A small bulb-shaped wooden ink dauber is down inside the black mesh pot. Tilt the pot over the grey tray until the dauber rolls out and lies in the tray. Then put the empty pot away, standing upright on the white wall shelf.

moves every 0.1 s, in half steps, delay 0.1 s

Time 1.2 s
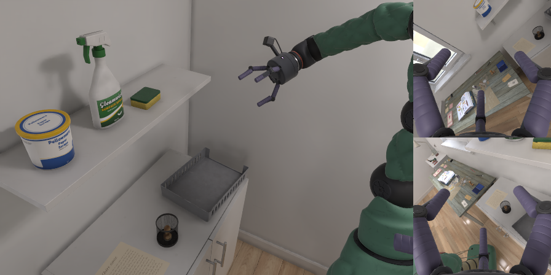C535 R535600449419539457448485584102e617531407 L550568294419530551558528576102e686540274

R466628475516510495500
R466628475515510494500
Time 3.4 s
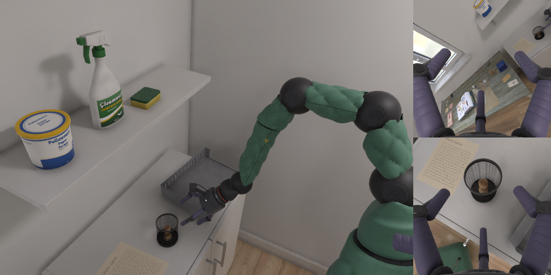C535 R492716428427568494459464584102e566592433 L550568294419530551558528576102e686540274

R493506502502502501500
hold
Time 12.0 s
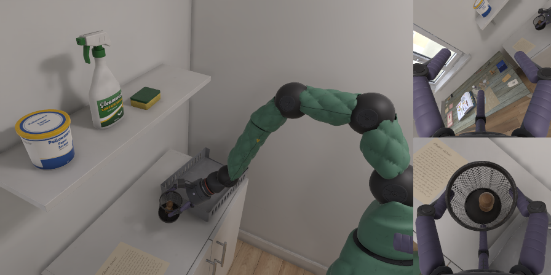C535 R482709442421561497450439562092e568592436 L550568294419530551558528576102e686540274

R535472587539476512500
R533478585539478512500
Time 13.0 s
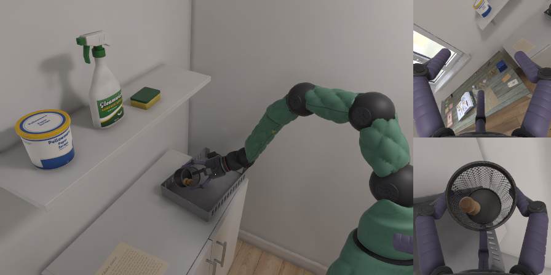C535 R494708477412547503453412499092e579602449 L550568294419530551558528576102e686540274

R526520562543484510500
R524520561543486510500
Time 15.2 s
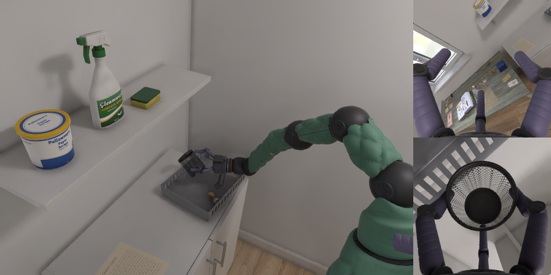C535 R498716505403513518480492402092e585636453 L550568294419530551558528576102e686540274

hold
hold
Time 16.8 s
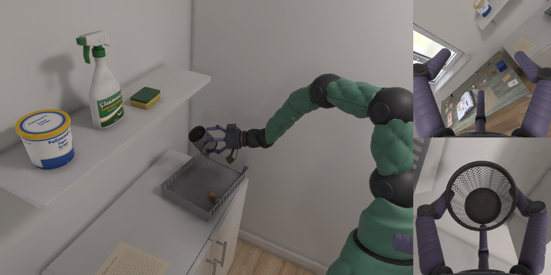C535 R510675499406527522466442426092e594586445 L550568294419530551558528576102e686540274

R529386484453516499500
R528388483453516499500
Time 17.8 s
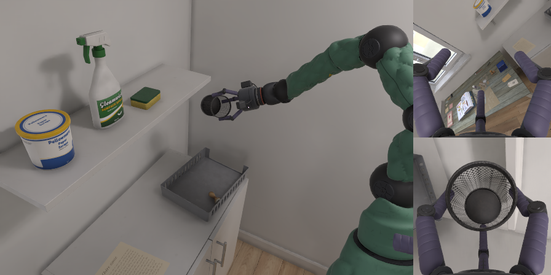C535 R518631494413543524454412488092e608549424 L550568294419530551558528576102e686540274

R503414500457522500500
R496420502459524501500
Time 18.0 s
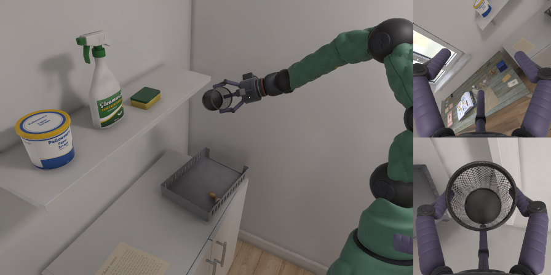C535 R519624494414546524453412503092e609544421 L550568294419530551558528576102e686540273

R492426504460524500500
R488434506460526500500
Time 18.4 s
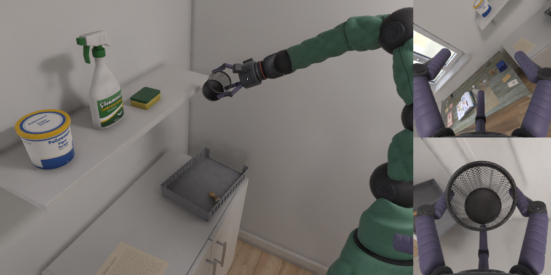C535 R516613495418552524456416531092e611539418 L550568294419530551558528576102e686540274

R474448515460526503500
R468454516462528501500
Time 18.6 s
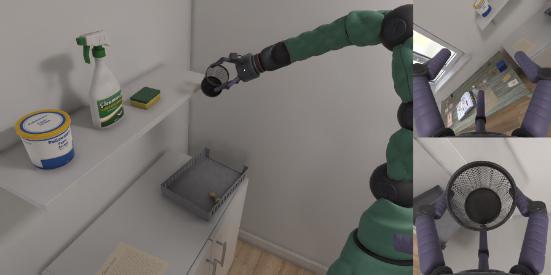C535 R514608497420555524459420544092e610538419 L550568294419530551558528576102e686540274

R466458519462530501500
R461462518462530501500
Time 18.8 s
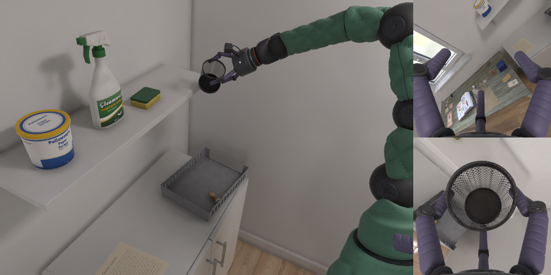C535 R511605498422558524463426556092e609538420 L550568294419530551558528576102e686540274

R459468521462530501500
R456474522462530501500
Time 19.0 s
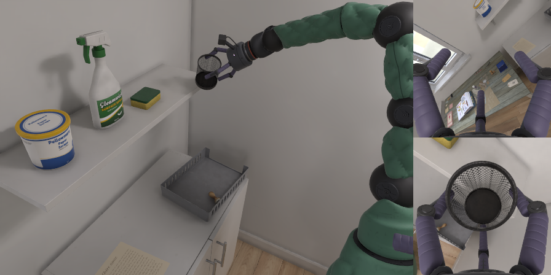C535 R507602500424560524468433567092e607538422 L550568294419530551558528576102e686540274

R452478524463532502500
R451482525463532502500
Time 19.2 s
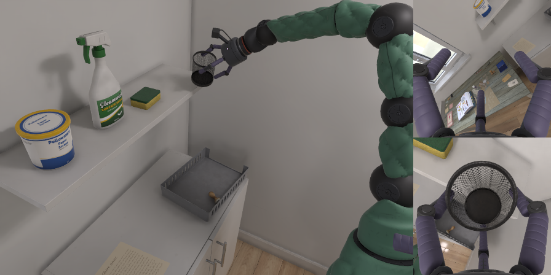C535 R502601503426563524475441577092e604540425 L550568294419530551558528576102e686540274

R449486524463532502500
R448492526464532501500
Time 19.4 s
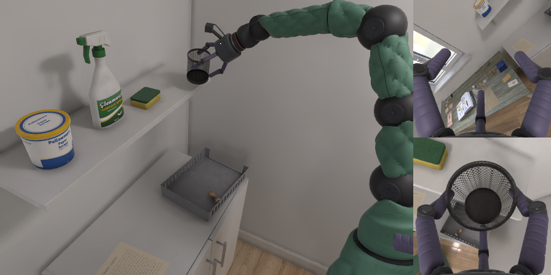C535 R498600505428566524483450585092e600542428 L550568294419530551558528576102e686540274

R448498526467532500500
R437506530477524500500
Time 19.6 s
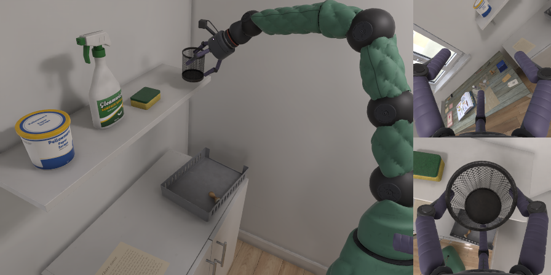C535 R493600507431568523491459591092e596545431 L550568294419530551558528576102e686540274

R431516535
R434528531496504502500
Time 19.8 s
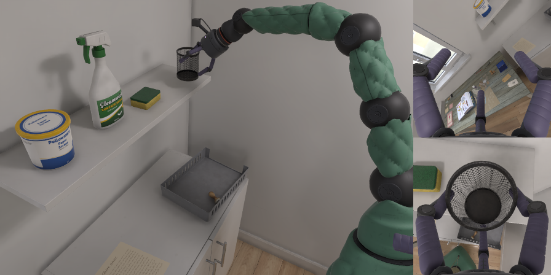C535 R487601510432570524496464593092e590550435 L550568294419530551558528576102e686540274

R451536525
R473536512
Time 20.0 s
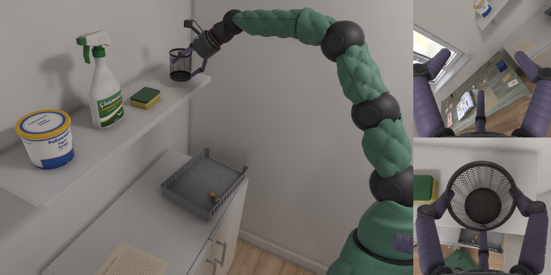C535 R481605513432570523496465594092e585555438 L550568294419530551558528576102e686540274

R492532504
R503526500
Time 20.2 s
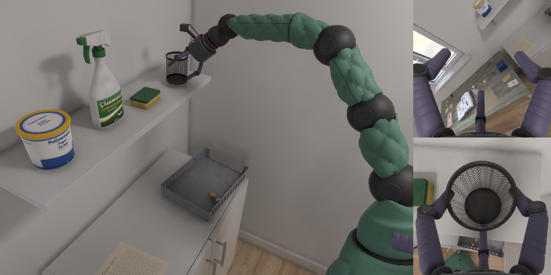C535 R480608514432569523496465594092e584556439 L550568294419530551558528576102e686540274

R507520498
R504512498
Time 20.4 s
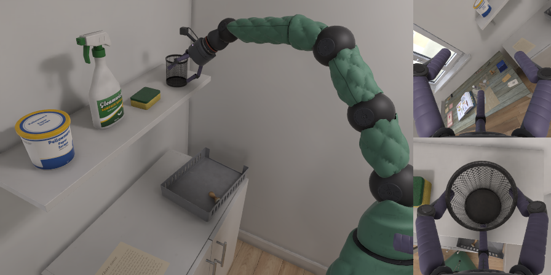C535 R480611514432569524496465593092e584556439 L551568294419530551558528576102e686540274

hold
hold
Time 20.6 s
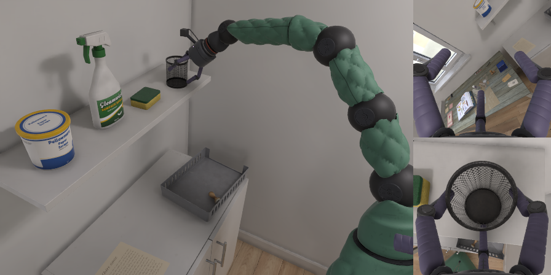C535 R480611514432569524496464593092e584556439 L550568294419530551558528576102e686540274

R502502497498500499511
hold
hold
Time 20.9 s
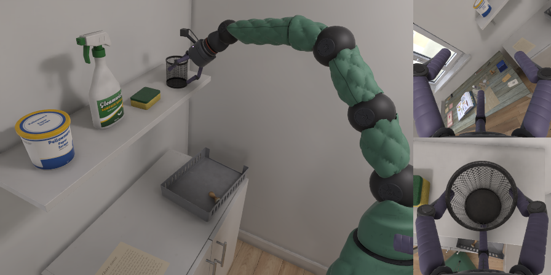C535 R480611514432569524496465593092e584557439 L550568294419530551558528576102e686540274

hold
hold
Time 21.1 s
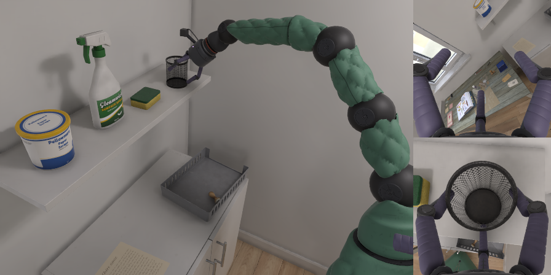C535 R480612514432570523496465594097e584557440 L550568294419530551558528576102e686540274

hold
R507492498
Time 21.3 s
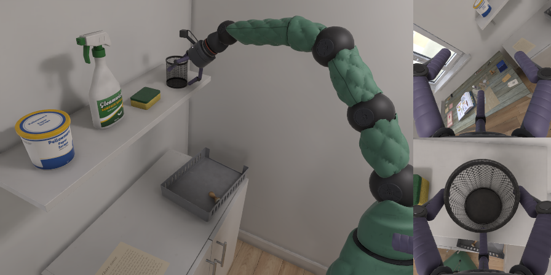C535 R480612514432570523496465594102e584557440 L550568294419530551558528576102e686540274

R518478493
R533460490
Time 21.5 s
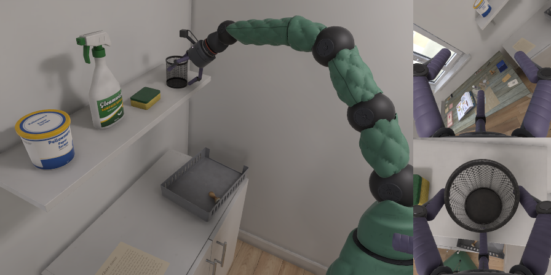C535 R480612514432570523496465594102e584556439 L550568294419530551558528576102e686540274

R550438483
R564422478
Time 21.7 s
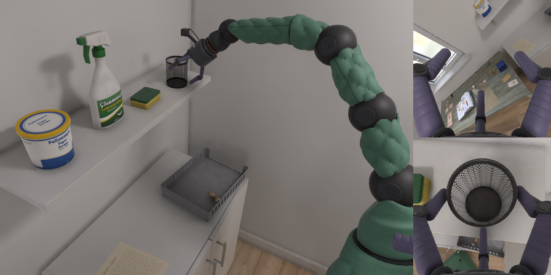C535 R483608513432570523496465594102e587553437 L550568294419530551558528576102e686540274

R575412474
R579408472500500500500
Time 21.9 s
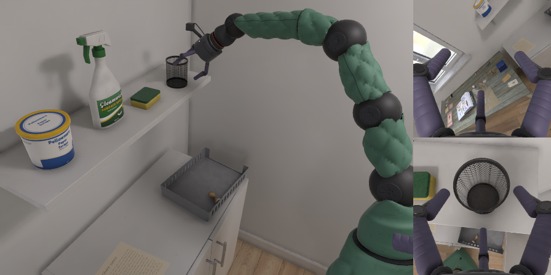C535 R488602511432569523497465594102e592548434 L550568294419530551558528576102e686540274

R572416474
R561430479
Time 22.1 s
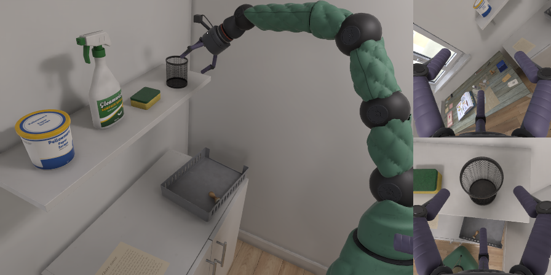C535 R495594509432569524497465593102e598544430 L550568294419530551558528576102e686540274

R540456487
hold
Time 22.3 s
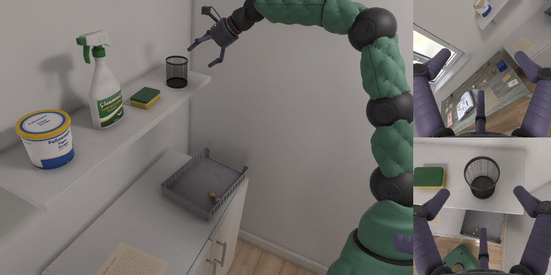C535 R500588507432569524497465593102e601541428 L550568294419530551558528576102e686540274

hold
hold
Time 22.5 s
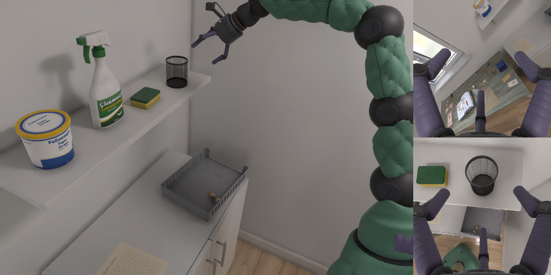C535 R501587507432569524497465594102e601541428 L550568294419530551558528576102e686540274

hold
hold
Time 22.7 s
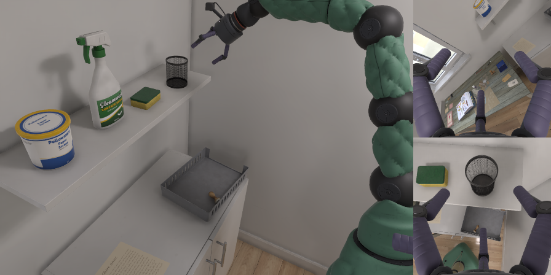C535 R501587507432570523496465594102e601541428 L550568294419530551558528576102e686540274

hold
R505494496
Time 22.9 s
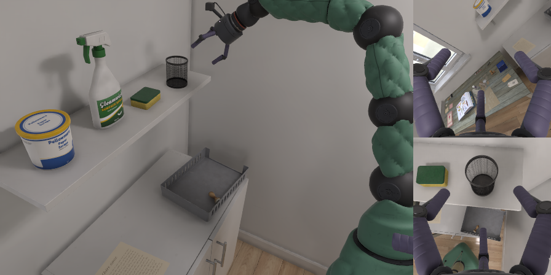C535 R501587507432569523496465594102e601541428 L550568294419530551558528576102e686540274

hold
hold
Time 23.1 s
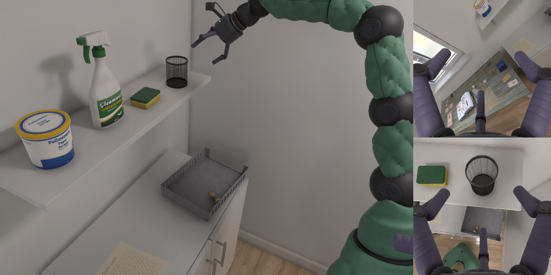C535 R501587507432569523496465594102e601541427 L550568294419530551558528576102e686540274

hold
hold
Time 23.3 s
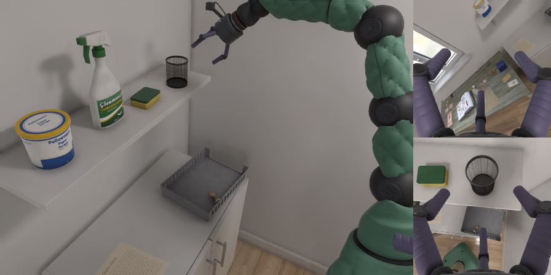C535 R501587507432569523496465594102e601541427 L550568294419530551558528576102e686540274

hold
hold
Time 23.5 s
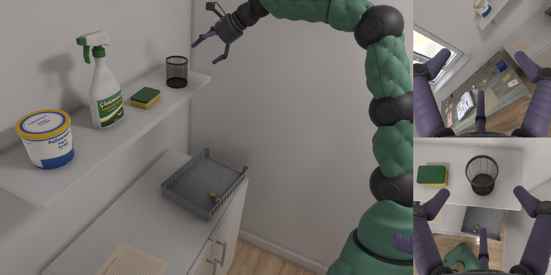C535 R501587507432569523496465594102e601541427 L550568294419530551558528576102e686540274

hold
hold
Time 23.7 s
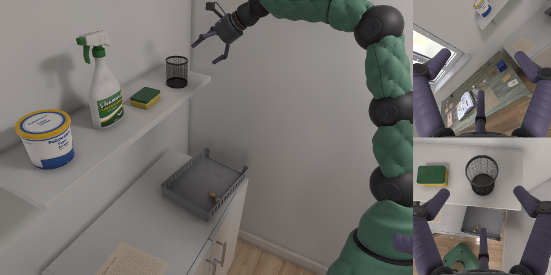C535 R501587507432569523496465594102e601541427 L550568294419530551558528576102e686540274

done
